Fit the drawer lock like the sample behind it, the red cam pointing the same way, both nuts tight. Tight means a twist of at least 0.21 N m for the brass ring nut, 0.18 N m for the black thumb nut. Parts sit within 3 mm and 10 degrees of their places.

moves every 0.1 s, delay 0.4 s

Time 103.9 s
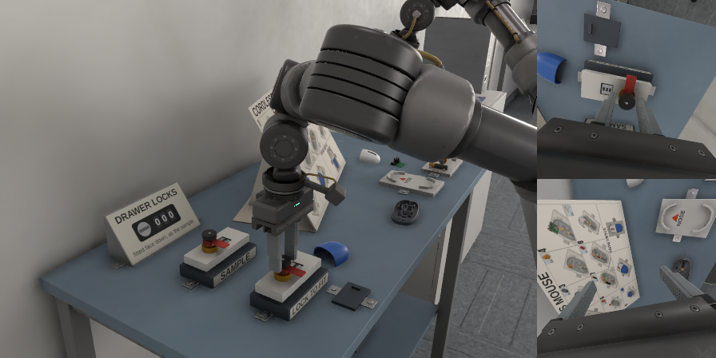C523 R563578543464592513589538476110e625513582 L508619433500600500446500416036e525531377

L500499500500530500500e503492502
L500499500500545500500
L500499500500553500500
L500499500500554500500
L500499500500554500500e504491504
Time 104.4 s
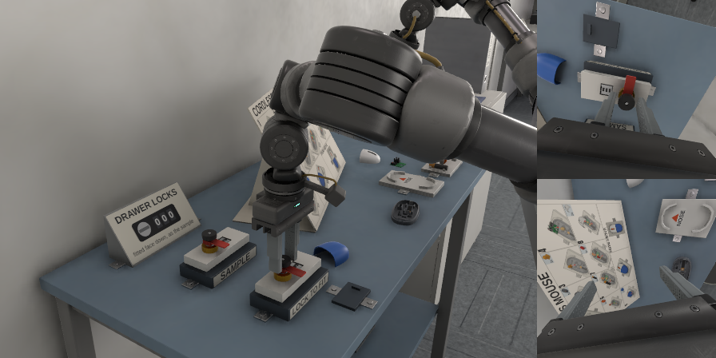C523 R563578543464592513589538476110e625513582 L508619433500600500435500424026e525530377

L501499500500554500500
L501499500500553500500
L501499500500553500500
L501499500500554500500
L501499500500555500500e500499501
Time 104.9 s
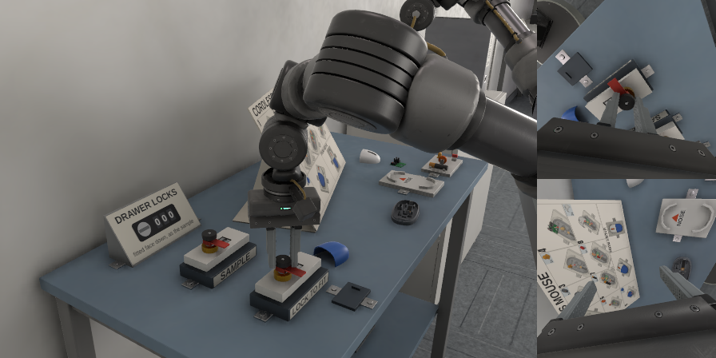C523 R563578543464592513589538476110e625513582 L508619433500600500400500508025e527526378

L501499500500555500500
L501499500500554500500
L501499500500554500500e500501500
L501499500500554500500
L501499500500554500500
